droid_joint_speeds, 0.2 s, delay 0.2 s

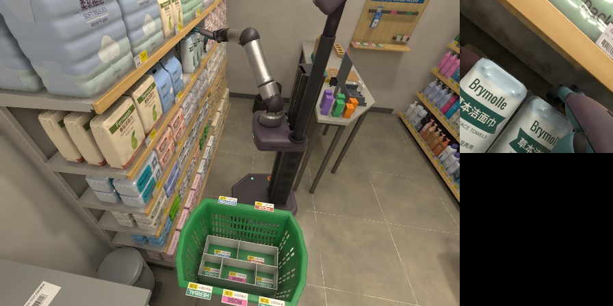R joints 57 42 -18 62 102 62 -100, 518 -550 1222, 72 -13 -69, 68 -12 73, 96, tips 15 -37 106, 21 130 107, 4 130 108, -13 131 104, -30 123 86. Torso joints 683. Base. Camera 303 1001 1702, -2 -72 -69, -100 0 2

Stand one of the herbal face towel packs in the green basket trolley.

[-0.08, 0.11, -0.01, -0.26, -0.10, -0.13, 0.19, 0.00, 0.000, 0.016, 0.016, 0.000, -0.015, 0.010, 0.000, 0.000, 0.000, 0.000, -0.036, 0.030, 0.007, -0.023, 0.027, 0.000, 0.000, 0.000, 0.00]
